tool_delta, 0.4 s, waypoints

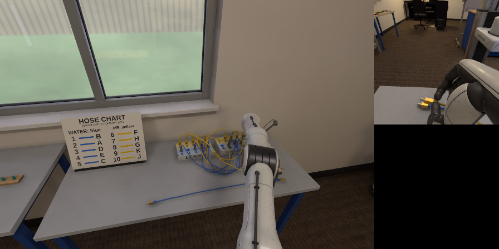R 478 707 621, 52 85 -5, -9 -1 -100, 0, tips 24 51 156, 26 78 158, 9 64 89, -14 60 80, -31 59 73. Base. Camera 775, 0 56 83, 100 0 0

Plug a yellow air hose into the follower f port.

R513490455506499472500t502518491i503482489m500499500r500500500l501500500 B500500500
